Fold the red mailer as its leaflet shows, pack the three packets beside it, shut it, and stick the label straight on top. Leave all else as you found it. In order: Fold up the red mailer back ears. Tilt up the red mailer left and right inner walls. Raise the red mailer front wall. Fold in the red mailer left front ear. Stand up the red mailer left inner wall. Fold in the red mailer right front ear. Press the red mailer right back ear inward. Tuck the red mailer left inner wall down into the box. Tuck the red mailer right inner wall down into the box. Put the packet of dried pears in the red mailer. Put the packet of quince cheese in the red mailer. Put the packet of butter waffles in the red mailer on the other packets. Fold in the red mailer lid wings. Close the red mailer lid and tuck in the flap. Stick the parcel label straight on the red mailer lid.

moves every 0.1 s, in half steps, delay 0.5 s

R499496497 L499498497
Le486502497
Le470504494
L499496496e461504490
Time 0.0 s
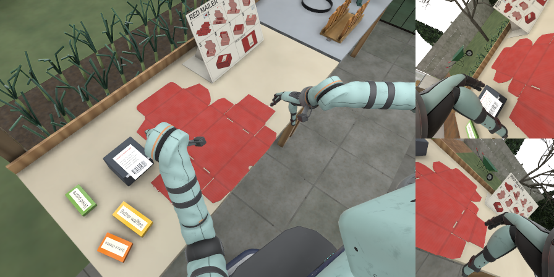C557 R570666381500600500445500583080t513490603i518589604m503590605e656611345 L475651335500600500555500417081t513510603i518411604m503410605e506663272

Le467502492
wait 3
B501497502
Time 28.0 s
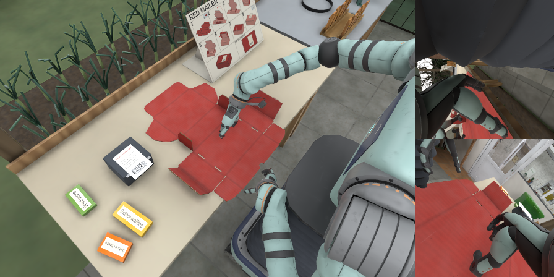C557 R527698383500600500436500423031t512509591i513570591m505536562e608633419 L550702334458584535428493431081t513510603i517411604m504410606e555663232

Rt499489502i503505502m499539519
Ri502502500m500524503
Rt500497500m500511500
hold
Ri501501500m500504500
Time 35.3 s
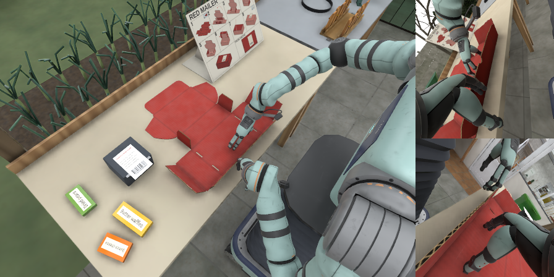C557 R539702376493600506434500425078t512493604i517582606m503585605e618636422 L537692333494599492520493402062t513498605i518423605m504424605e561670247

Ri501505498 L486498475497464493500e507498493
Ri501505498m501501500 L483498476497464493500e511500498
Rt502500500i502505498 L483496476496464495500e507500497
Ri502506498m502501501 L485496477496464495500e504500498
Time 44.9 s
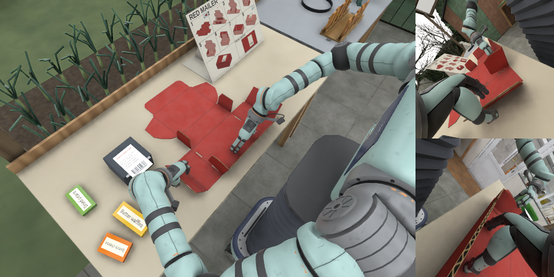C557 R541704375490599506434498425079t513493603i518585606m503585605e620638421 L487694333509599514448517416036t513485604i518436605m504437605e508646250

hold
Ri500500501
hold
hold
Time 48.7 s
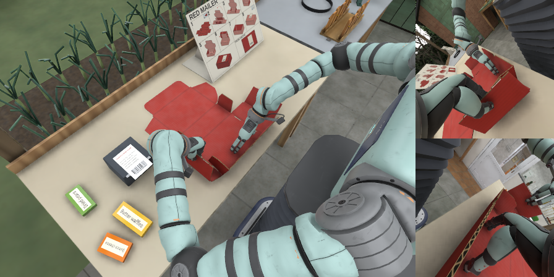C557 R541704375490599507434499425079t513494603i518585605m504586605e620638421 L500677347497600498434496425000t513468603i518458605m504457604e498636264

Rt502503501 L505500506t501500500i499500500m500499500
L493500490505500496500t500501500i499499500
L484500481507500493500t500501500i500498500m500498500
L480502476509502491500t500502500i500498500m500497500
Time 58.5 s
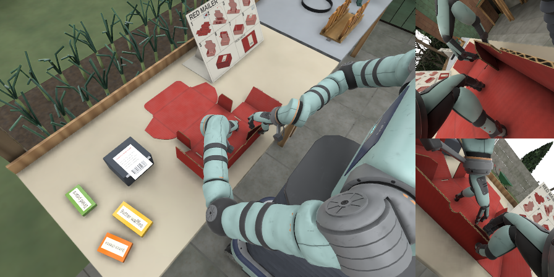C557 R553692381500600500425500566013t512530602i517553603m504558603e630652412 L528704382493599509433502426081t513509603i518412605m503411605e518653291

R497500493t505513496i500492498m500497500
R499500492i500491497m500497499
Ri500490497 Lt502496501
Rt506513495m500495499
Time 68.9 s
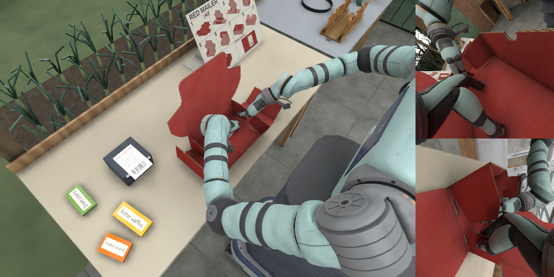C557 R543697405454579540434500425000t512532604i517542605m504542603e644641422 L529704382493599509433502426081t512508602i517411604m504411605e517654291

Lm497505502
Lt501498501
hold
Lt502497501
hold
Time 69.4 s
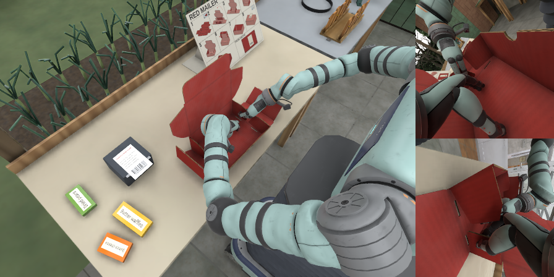C557 R543697404454579540434500425000t512532604i518542605m504542604e644641422 L529704382493599509433502426081t512508602i517411604m504411605e517654292

Lm498505503
hold
hold
hold
Lt503498500m498505502
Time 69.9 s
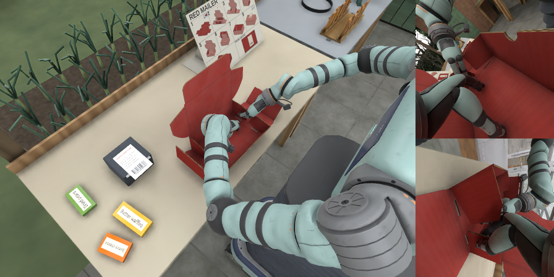C557 R543697405454579540434500425000t512532604i518542605m504542604e644641422 L529704382493599509433502426081t512508602i517412604m503411605e518654292

hold
hold
Rt507526487
hold
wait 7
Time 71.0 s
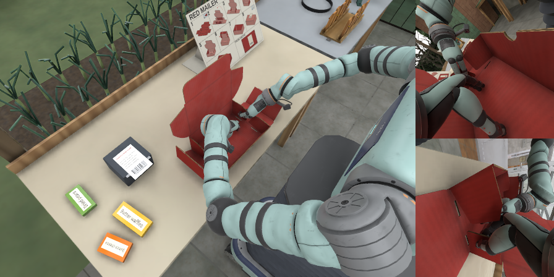C557 R543697404454579540434500425000t512532604i518542605m504542604e644641422 L529704383493599509433502426081t513508602i517412604m504412605e517654291

hold
Lt503498501
hold
Lm497505501
R502506501t508526487 L496514499
R503508500500502500500 L496496499t504497500
R504510498 L497474493t501493503i500508501m499506501
R504512498501504498500 L503448482496498499500t498495502m501505500
R506512499 L508430469494500495500m502503499e476484478
R504510498500502500500 L509422460493502493500t499497500m501499499
L508424454493502493500t500489501i500506501m501502500
R502506501 L505434449493502493500t500501500i501500500
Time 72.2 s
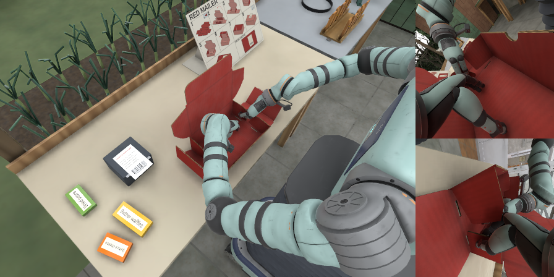C557 R543698404454579541433499425000t513532604i518542605m504542604e645642421 L528702382492599507433500426078t515505603i517413605m501415606e516653291

R502504501500500497500 L496450443493502493500
L487476439
R502506501 L480496439i500499500
L478506438
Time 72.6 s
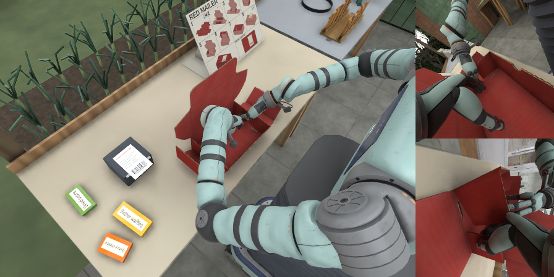C557 R543699404454578542432499426000t513532604i518542605m504543604e646644419 L530687374496600503433500426068t513499605i517421605m503417605e510649285

L481506447
L491502471
hold
hold
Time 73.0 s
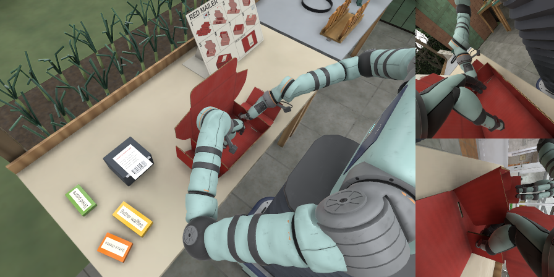C557 R543699404454578542433500426000t513532604i518542605m504543604e646644420 L528681361499600501432500426070t513502605i518420605m504420606e505645274

hold
hold
hold
R502506501502500501500 L500506500
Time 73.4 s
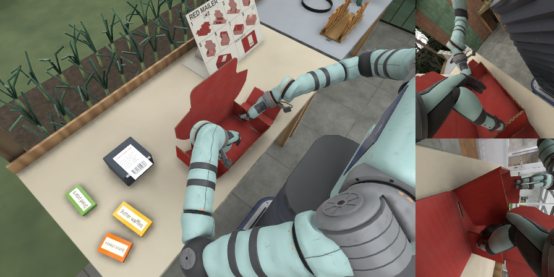C557 R543699404454578542433500426000t513532604i518542605m504543604e646644420 L525682354500600501432500427070t513502605i518420605m504420606e504645266

R504506501503500502500 L500514503
R504506501503502502500 L497514505
R502506501505502503500 L490512510e507510510
R503506500505500506500 L488510513e507508515
R503506500509500509500 L486508512t500499500e503504512
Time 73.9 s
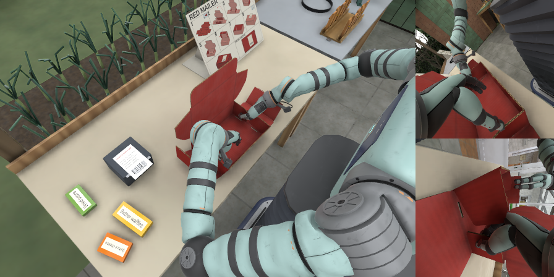C557 R543699404454578542433500426000t513532604i518542605m504543604e647644419 L525682354500600500432500427070t513502605i518420605m504420606e504645267

R503508500509500509500 L491504509
R503506500509500509500
R504506501510502510500 Lt500498500
R503508500510502510500 L501496498t500497500i500502500m500502500
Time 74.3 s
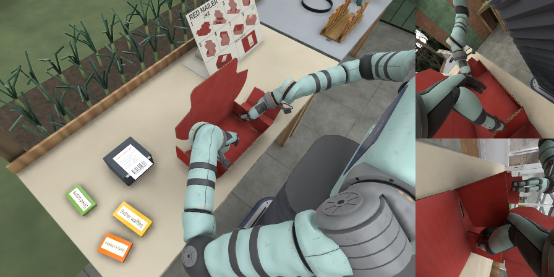C557 R544699404451574545432500426000t513533604i518542605m504543604e649646417 L524685356500600500432500427071t513503605i518420605m504420606e506646269

R503508500 L498472499t500494501i500503501m500501500
L494444498t501487501i500509501m500504500
R504508501503500502500 L482424497501498498500t501500500i500501500m500501500
L464420492502498497500t500503499i500498499
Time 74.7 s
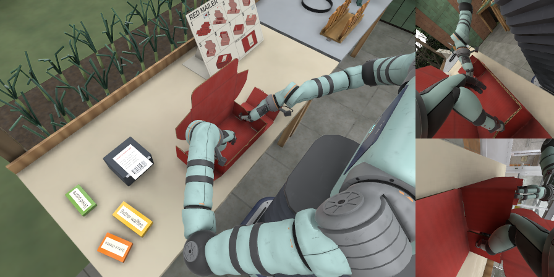C557 R544699404445566550433499426000t513533604i518542605m504543604e652650413 L522686357500600500432500427070t512503604i518420605m504420606e506646270

L443442466507494493500
L426472442511490491500e499488430
L419488432513490489500e509496423
L418492429514490488500e512494428
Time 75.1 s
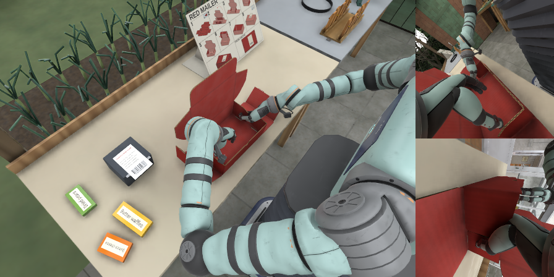C557 R544699404443565551432499426000t513533604i518542605m504543605e653651411 L521678357500600500432500426058t513494605i518425606m504422606e501641269

L421498431517488487500e518498434
L431506438519488487500e523508448
L452518453522490484500
L472528470526492481500
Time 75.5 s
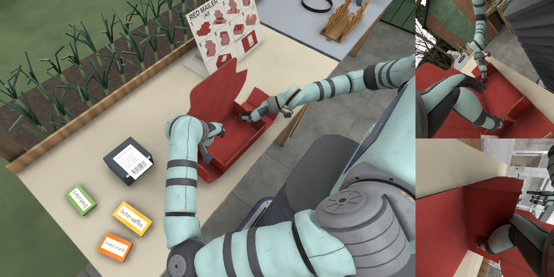C557 R544699404443564551433499426000t513533604i518542605m504543605e653651412 L507668349505600507437508423065t513499604i518422605m504422606e499636256

L485534480528494481500
L493538485530494482500
L500542490529492484500
L505548496529492484500
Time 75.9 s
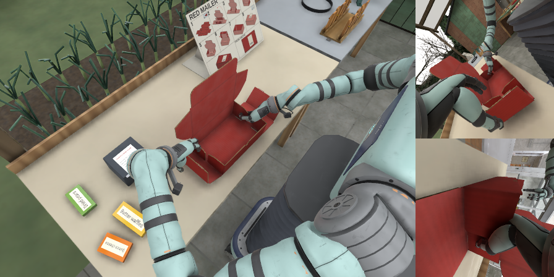C557 R544699404443564551433499426000t513533604i518542605m504543605e653651411 L490669334516596525446529421066t513500604i518421605m504422606e505638244

L513552507526492484500
Rt508525487m500494497 L518550513524492488500
L513530509515494493500
hold
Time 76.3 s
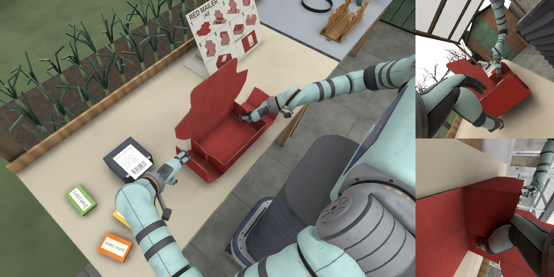C557 R544699404443564551433499426000t513533604i518542605m504543605e653651411 L488676331526586544455551427066t513500604i518421605m504422606e513648244

hold
hold
hold
hold
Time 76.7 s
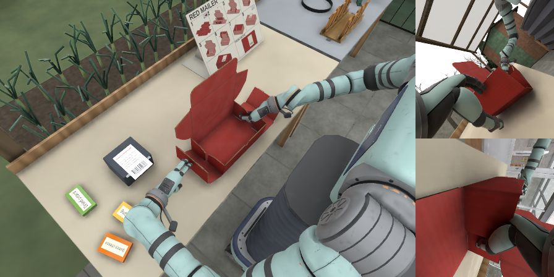C557 R544699404443564551433499426000t513533604i518542605m504543605e653651411 L490687333532572561466569436066t513500604i518421605m504422606e521656249

L502496501
hold
hold
L514494515502504497500
L523492529505510496500
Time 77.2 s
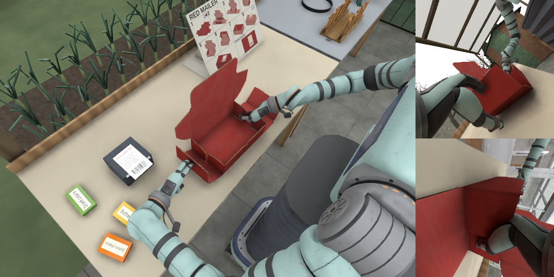C557 R544699404443564551433499426000t513533604i518542605m504543605e653651411 L490687333532572562466569437066t513500604i518421605m504422606e521656249

L526492533504510498500
L527490531503508500500
L527488531500510500500
L527490531500510500500
L527494531500510500500
L528496533500510500500
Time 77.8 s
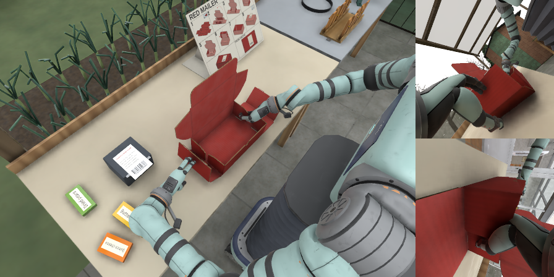C557 R544699404443564551433499426000t513533604i518542605m504543605e653651411 L493686337536570562465572440066t513500604i518421605m504422606e520657252

L525498533500510500500
L524502532500510500500i500501500
L523502529499510502500
L522502528499508502500
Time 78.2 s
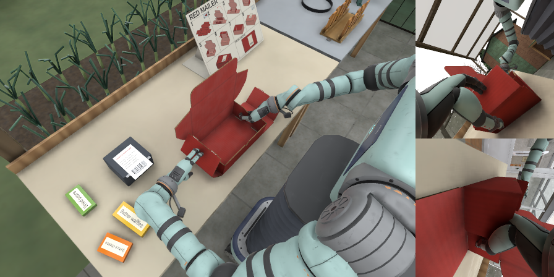C557 R544699404443564551433499426000t513533604i518542605m504543605e653651411 L499685344541569559461572443066t513500604i518421605m504422606e519657257

L520500524499506502500m500500499
L516498522499504502500
L515498520499504502500
L516500519498504503500t500498500m500501500
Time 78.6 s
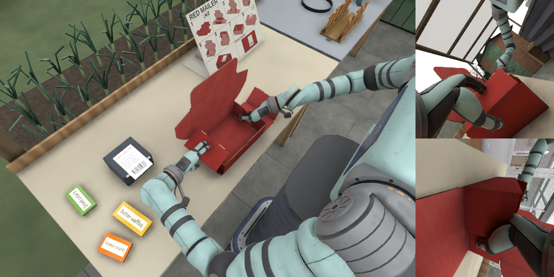C557 R544699404443564551433499426000t513533604i518542605m504543605e653651411 L505685351545569556456572446065t513500604i518422605m504422606e519658263

L514500515491502509500t500497501
L510502510485500514500
L507502507481500516500
L505502506481500516500i500504500m500503500
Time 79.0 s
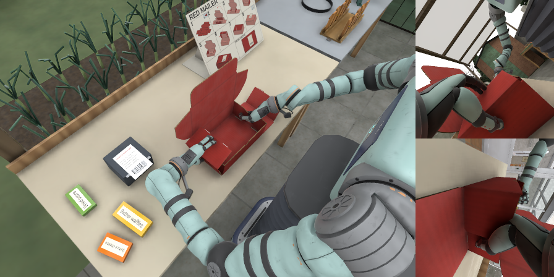C557 R544699404443564551433500426000t513533604i518542605m504543604e653652411 L508686356547570553453571448066t513501604i518422605m504422605e519658268

L506502505483500517500t500493500i500505500
L506502505482500519500i500505500
L505504503480500518500t500493500i500505500m500502500
L505504503481500516500t500494500i500505500m500503500
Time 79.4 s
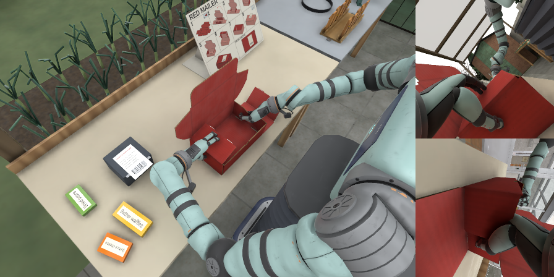C557 R544699404443564552433500426000t513533604i518542605m504543604e653652411 L511687359542578546447562443064t513499605i518422605m504422605e517657268

L503506502484500516500t500493500i500505500m500503500
L503510502484500516500t500493500i500505500m500503500
L503512502485500514500i500505500m500503500
L502514501487500511500t500494500i500505500m500503500
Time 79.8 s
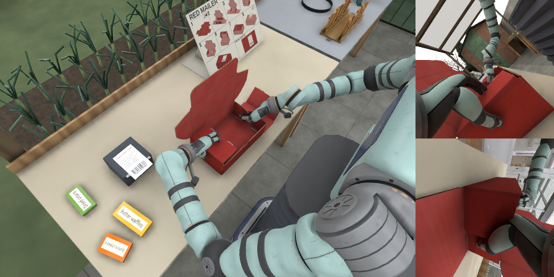C557 R544699404443564552433500426000t513533604i518542605m504543604e653652411 L511688359530589534440545434058t513496605i518426605m504424605e514654267

L500516500490500510500t500494499i500505500m500503500
L501518498490500510500t500493499m500503500
L500516497489500509500i499504500m500503500
L500516497489500509500t501493500i499504500m500504500
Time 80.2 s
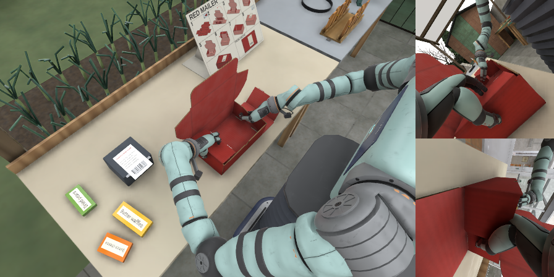C557 R544699404443564552433500426000t513533604i518542605m504543604e653652411 L511691359518596520435527429051t513492605i518430605m504428605e511652268

L500516497490500510500t501493500i500505500
L498514496490500510500t501493500i500505500m500504500
L496514495490500507500t500492499i500506499m500504499
L496514492490500507500t500491499i500506499m500505500
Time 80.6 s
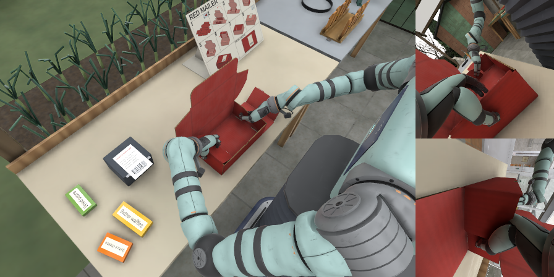C557 R544699404443564552433500426000t513533604i518542605m504543604e653652411 L510694359511599512433516427042t513488604i518434605m504432605e510651270

L494512491494500505500t500492499i500506499m500505500
L491510489499500502500t500492499i500508499m500504500
L491508489507500493500t500492498i500510498m500505499
L493502490519500484500t500493498i500511498m500506499
